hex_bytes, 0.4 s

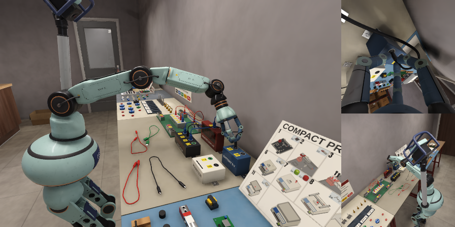R 286 371 713, 32 80 -51, 42 -60 -68, 13, tips 0 -26 147, 7 1 144, -9 2 144. Base. Camera 499, 0 33 94, 100 1 0

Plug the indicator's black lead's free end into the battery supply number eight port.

8007C1832800800800FFF800800800800800800800800800800800800
